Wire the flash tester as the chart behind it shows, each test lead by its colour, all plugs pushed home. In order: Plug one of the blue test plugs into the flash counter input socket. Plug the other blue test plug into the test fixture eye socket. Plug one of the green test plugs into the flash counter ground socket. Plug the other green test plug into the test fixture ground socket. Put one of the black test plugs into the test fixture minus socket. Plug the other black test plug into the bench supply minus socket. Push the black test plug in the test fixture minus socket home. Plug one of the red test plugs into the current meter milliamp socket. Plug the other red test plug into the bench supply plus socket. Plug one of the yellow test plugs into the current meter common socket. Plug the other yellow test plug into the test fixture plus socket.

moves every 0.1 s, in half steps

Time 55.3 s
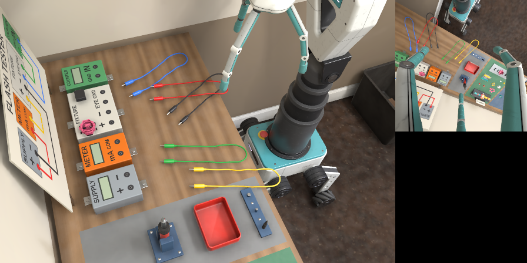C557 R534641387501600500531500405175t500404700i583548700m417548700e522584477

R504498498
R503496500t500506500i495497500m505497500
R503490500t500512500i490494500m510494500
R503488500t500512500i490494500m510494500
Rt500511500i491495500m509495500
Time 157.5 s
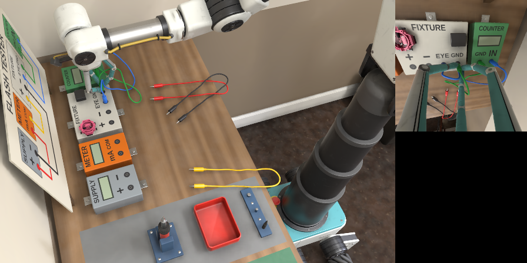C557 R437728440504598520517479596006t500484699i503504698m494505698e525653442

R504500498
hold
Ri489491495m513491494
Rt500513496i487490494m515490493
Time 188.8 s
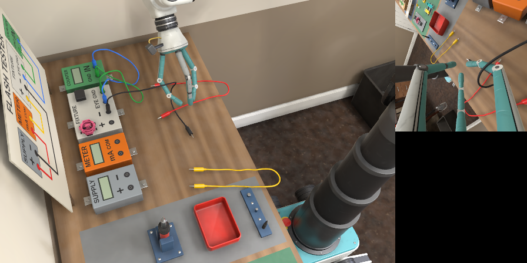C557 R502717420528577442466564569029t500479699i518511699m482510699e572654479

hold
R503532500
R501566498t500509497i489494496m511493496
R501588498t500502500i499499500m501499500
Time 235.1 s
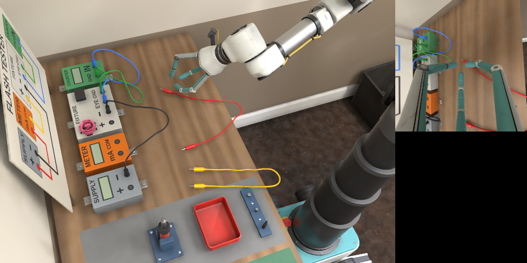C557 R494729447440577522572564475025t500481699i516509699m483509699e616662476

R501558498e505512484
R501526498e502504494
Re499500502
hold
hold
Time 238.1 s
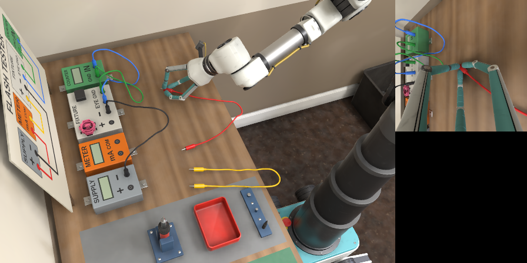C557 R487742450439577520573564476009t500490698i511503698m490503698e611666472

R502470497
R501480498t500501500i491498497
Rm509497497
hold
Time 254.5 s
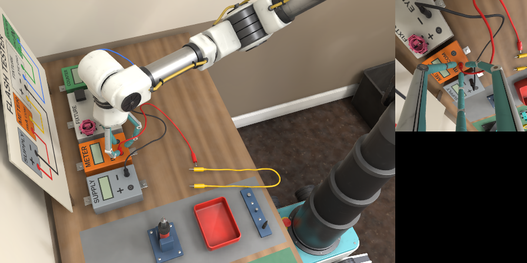C557 R457726386501600500575499434029t500479699i518510700m482510700e537657430

Ri503502500
R502492497m502499500
R500478500i499500499
R499456502
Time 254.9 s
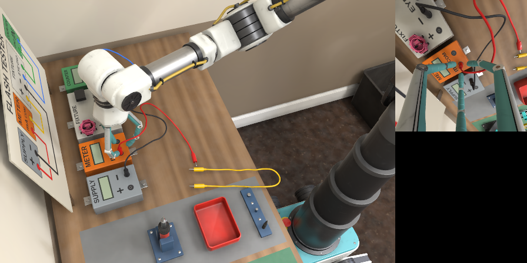C557 R457725385500600500575500434031t500479699i520512699m482510700e537657430

R499426502i499499500
R503406500
R503392500i499499501
R503396500
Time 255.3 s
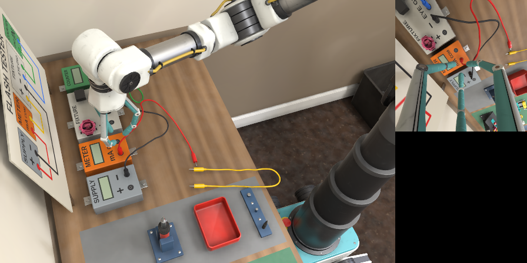C557 R457709386500600500575500434030t500479699i519511700m482510700e535654432

R501428498
R503466500
R504490498
hold
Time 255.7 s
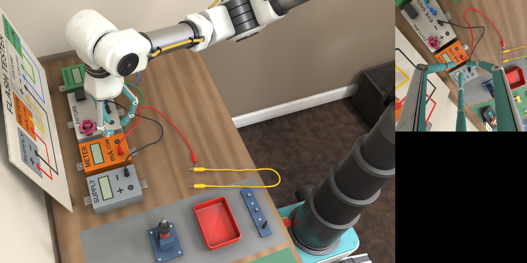C557 R457700386500600500575500434029t500479699i518510700m482510700e532652432

hold
hold
hold
R502498501
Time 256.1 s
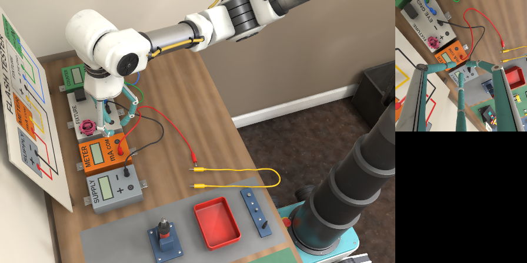C557 R457700386500600500575500434029t500479699i518510700m482510700e532652432

R502498504 B501502500
R503498510 B502505500
R504498511 B503507500
R505498514 B503508500
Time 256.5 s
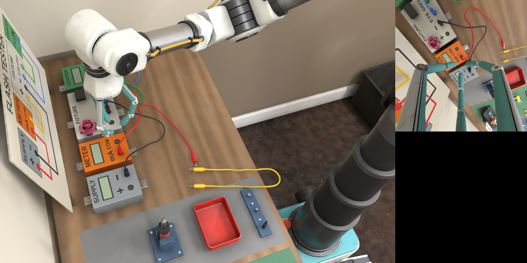C557 R456701386500600500575499434029t500479699i518510700m482510700e533652431

R506496519 B503509500
R505496526 B504510500
R504496531 B505511500
R503498532 B505513500
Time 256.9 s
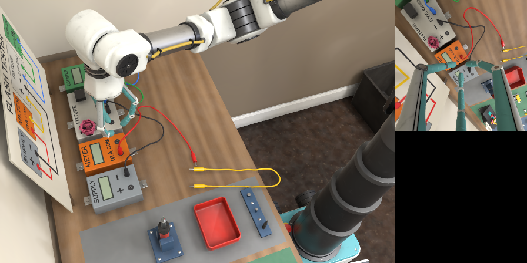C557 R457700386500600500575500434029t500479699i518510700m482510700e533652430

R503498532 B505514500
R506498532 B506514500
R506496535 B506514500
R505498536 B506515500
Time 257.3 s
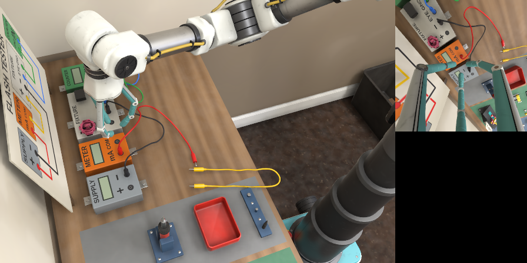C557 R457701385500600500575500434029t500479699i518510700m482510700e534652428

R504498538 B506515500
R505498536 B506514500
R505498534 B505514500
R504496535 B505514500
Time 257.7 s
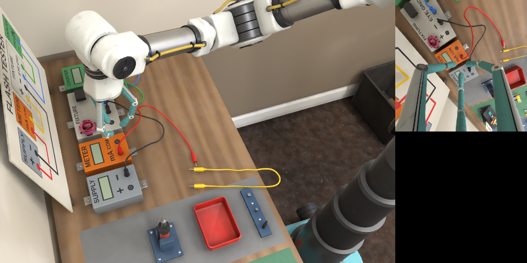C557 R456701385500600500575500434029t500479699i518510700m482510700e536652426

R506496532 B505513500
R505496526 B504511500
R504498525 B504510500
R505498524 B504508500
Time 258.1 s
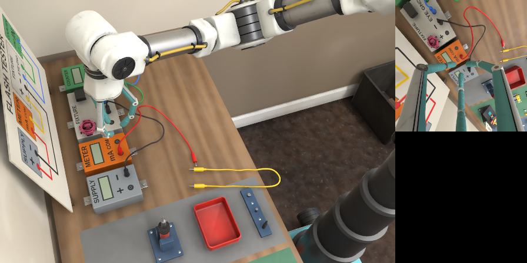C557 R457700385500600500575500434029t500479699i518510700m482510700e537651424

R503498520 B503507500
R502498514 B502505500
R504496511 B501504500
hold
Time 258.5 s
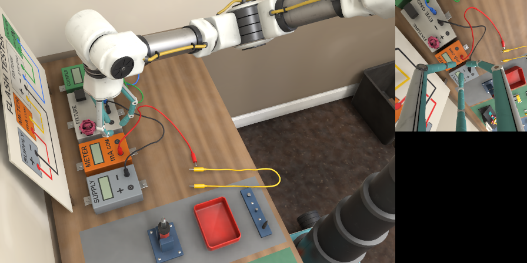C557 R456701386500600500575500434029t500479699i518510700m482510700e537651423

hold
hold
hold
hold
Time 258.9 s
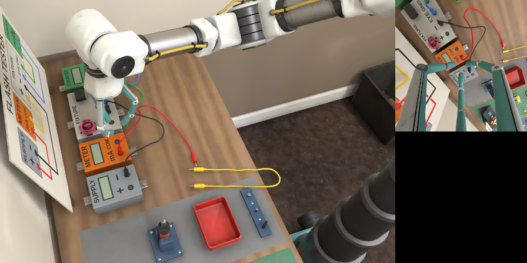C557 R457701386500600500575500434029t500479699i518510700m482510700e537651424

R504498498500504500500
R508500499498508499500
R510504500497514498500
R514510501495520496500e508502509
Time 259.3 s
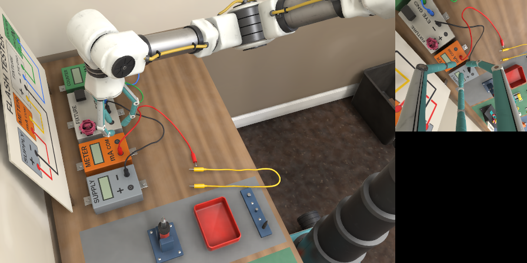C557 R457701386501600499572498431029t500479699i518510700m482510700e538651423

R517512500495528496500e510502513
R520514503494534495500e514504515
R525518504492542494500e518510513
R528522503492548491500e519510514
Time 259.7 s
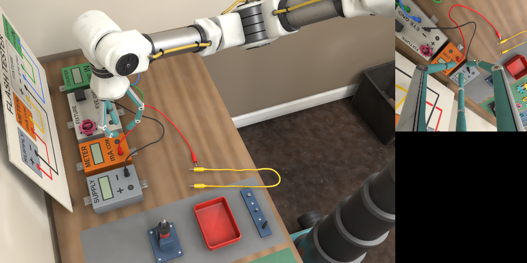C557 R461704386503600494556493418029t500479699i518510700m482510700e541653426

R530522503491554488500e521510516
R535522504492558487500e524510518
R538524506491562486500e527512520
R540526507492568484500e530512520
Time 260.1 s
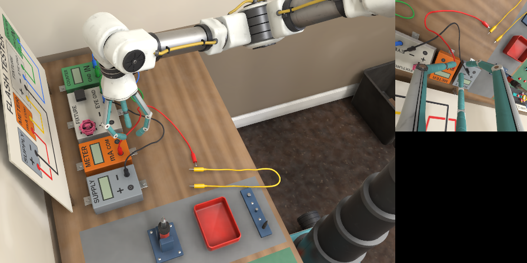C557 R467709387508599487523485404029t500479699i518510700m482510700e545655429

R541526508493572480500e532510521
R542524507492576477500e532510521
R544522508494580475500e535510524
R546522509495582474500e536510525
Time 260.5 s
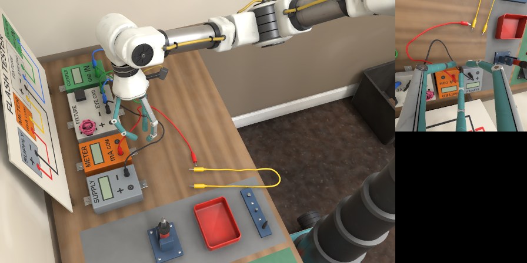C557 R474714388513597477474481405029t500479699i518510700m482510700e552657433

R547518510496584469500e538508526
R547518510497586468500e538506526
R547514510498586466500e538504526
R546514512499586464500e540504527
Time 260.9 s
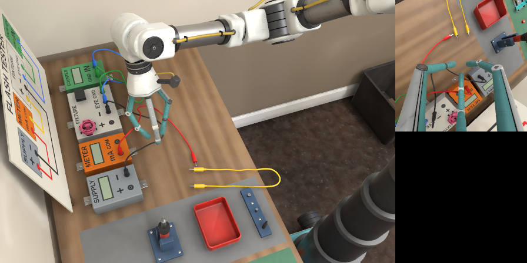C557 R483718389516593467426490434029t500479699i518510700m482510700e559659438

R546510512499586462500e538502526
R543508512500584460500e538502526
R540504513501582458500e536500525
R540504513501580458500e536498525
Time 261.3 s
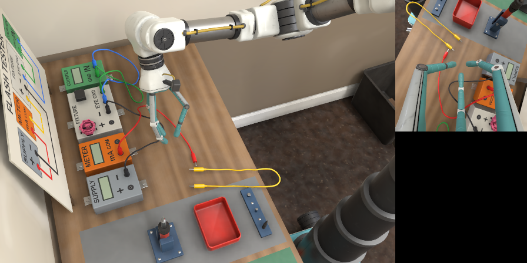C557 R491719391519589458402512482029t500479699i518510700m482510700e567660443

R540500513501578458500e536496525
R538498513501574458500e536494525
R536498512501570458500e532494524
R533496512503566460500e529494522
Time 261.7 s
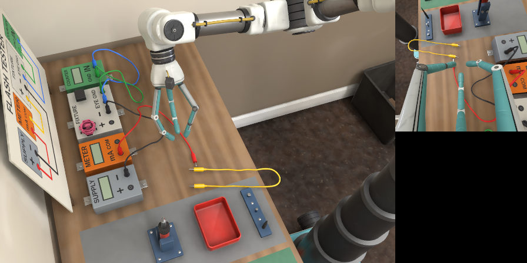C557 R497719393519584449411537528029t500479699i518510700m482510700e574659447

R532496511503562460500e528494519
R529492512503558462500e526492519
R526492509502552464500e522492517
R522492507502548467500e521492516
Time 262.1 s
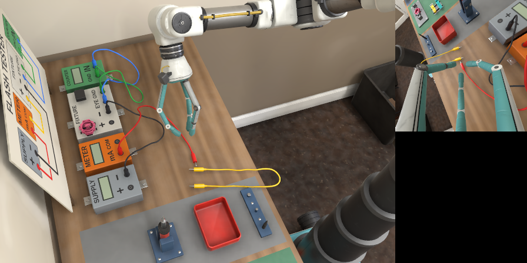C557 R502718395519580443439555557029t500479699i518510700m482510700e580658451

R521494506503542470500e518494513
R518492506502536474500e516494512
R518494506502530477500e513494510
R514494505502524481500e511494508
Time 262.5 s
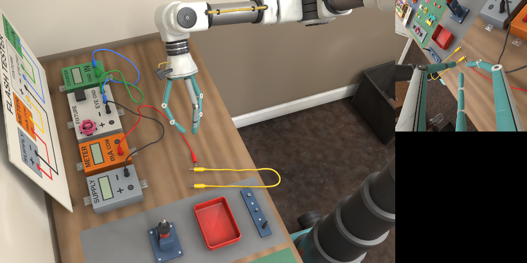C557 R505717396519578440466563570029t500479699i518510700m482510700e583657453

R510494503501520486500e508496506
R507494500500514490500e504496505
R506496499
hold
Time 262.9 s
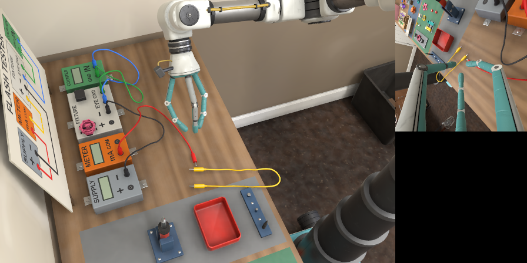C557 R506717397519576438477565573029t500479699i518510700m482510700e585656454

R503498500
hold
hold
R503530500t500502501i498499500m501499500
R503564500t500507498i489494496m510494497
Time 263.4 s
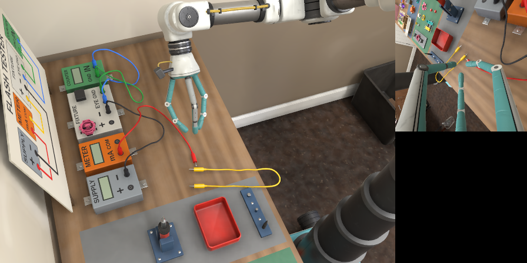C557 R506720397519576438477565573026t500480700i517510700m483510699e585656454

R504590498t500501500i499499500m501499500
R501588498
R502558497
R504526498
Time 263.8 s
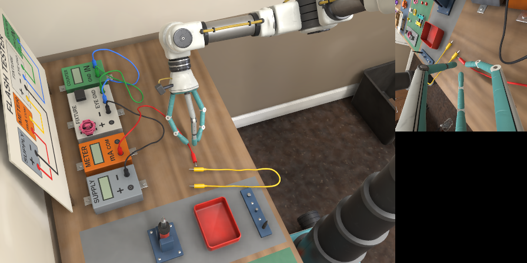C557 R507734397519576438478565573025t500481699i516509700m484509699e584660449

R503504500502502501500
R503498500
hold
R502498497
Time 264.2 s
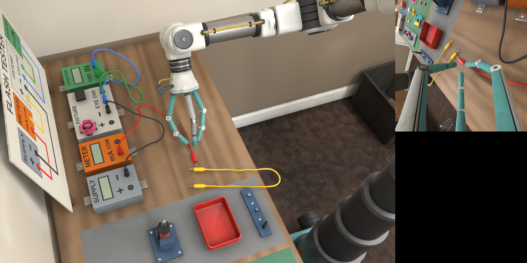C557 R507734397518576438478565573025t500481699i517509700m484509699e584660449

R505506486
R508516473502502501500
R508522463502504501500
R508524463
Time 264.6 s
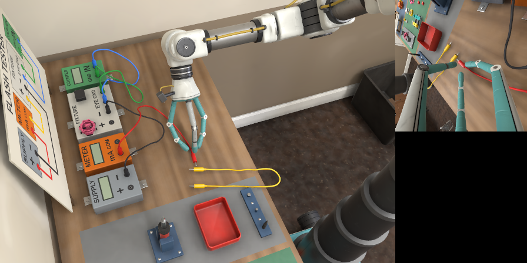C557 R507738392517577438479564574025t500481699i517509700m484509699e585662447

R508528469500502500500
R507530478
R505532486
R504528495
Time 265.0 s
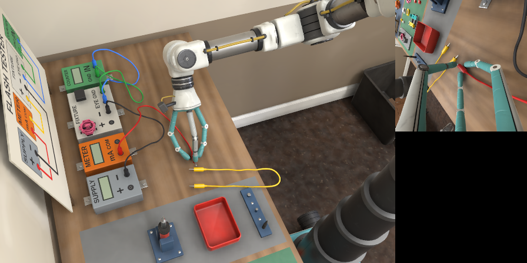C557 R508743389517577438479564574022t500481699i515506698m484505698e585664444

R504520498i501503501m500503501
Rt500505500i497502501m504503501
Ri497504502m504505502
Rt500505500i497504502m503505502
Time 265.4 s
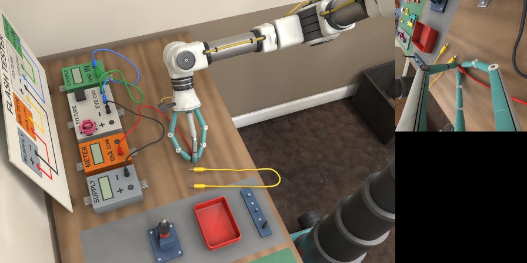C557 R508744389517577438479564574015t500483700i512501698m487501697e584665443

Rt500499500i497504502m499507502
Ri496504502
Ri496504502
Rt500504499i498505501m502506502
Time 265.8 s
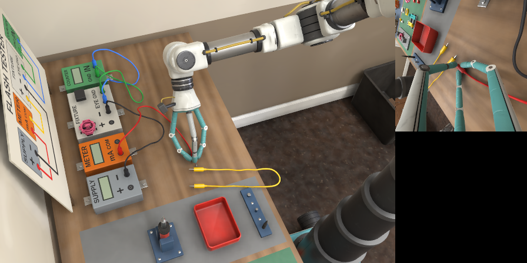C557 R508744389517577438479564574014t500482700i509499698m487500697e584665443

Rt500509497i494503498m508503499
R507506498m508502499
R507498498t500507498i493502498
R506490499
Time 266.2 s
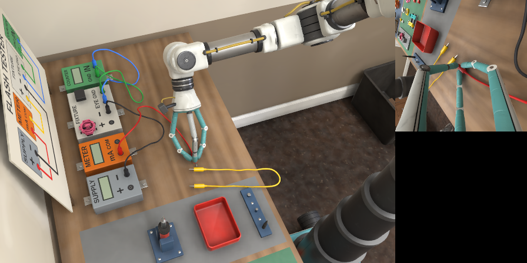C557 R508744388517576438479564574011t500486698i510501698m489502697e585665443

R506484499t500505499i492500498m506500499
R504476501i491498497m507498498
R503468500t500501500m509497497
R501470498
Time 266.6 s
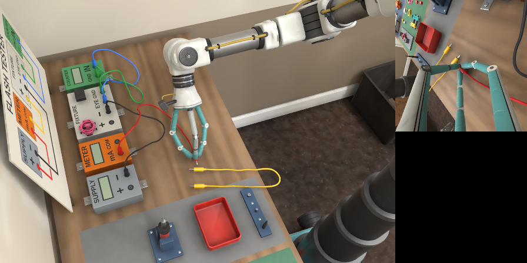C557 R508740389517577438479564574009t500489698i509502698m488503698e586664445

hold
Ri491498497
R503496500t500500501m509498497
hold
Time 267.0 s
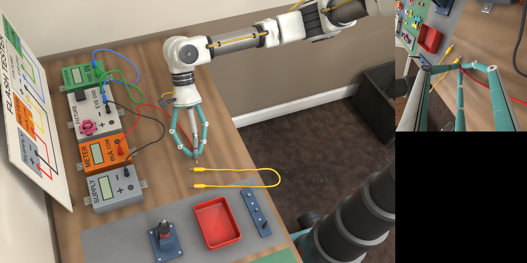C557 R508738389517577438479564574009t500489699i509502698m489503698e586663445

hold
Rt500500499
hold
Ri490498497
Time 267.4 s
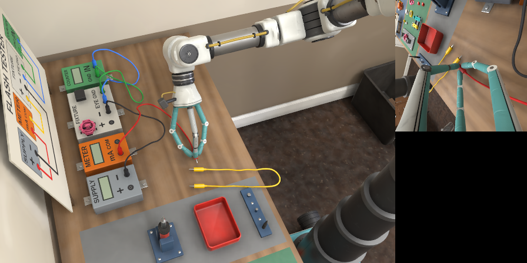C557 R508738389517577438479564574009t500488698i509502698m489503698e586663445

R502494497500502500500
R497472490503512500500
R490446483506524502500i491499497
R485422476508542503500
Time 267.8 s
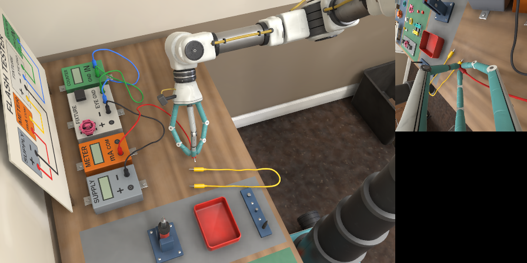C557 R506733387511578439486562577009t500488698i509502698m489503698e588663446

R483410472508554503500e561510495
R476408465505562504500
R466414455504566505500
R453434443501566506500i490499497
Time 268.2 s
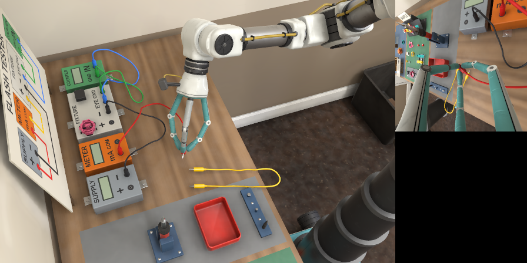C557 R499717380485581443516559579009t500488698i509502698m489503698e599666443

R443456430496566505500
R435478424492566507500
R431494421491566508500
R435512424487566510500
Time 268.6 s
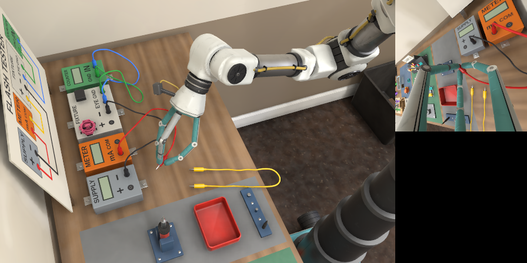C557 R485714367460577451544564563009t500488698i509502698m488503698e602676425

R438528429484564511500
R453552445483560512500e551534321
R469570464483552512500e558518309
R487580480488538509500e547504343
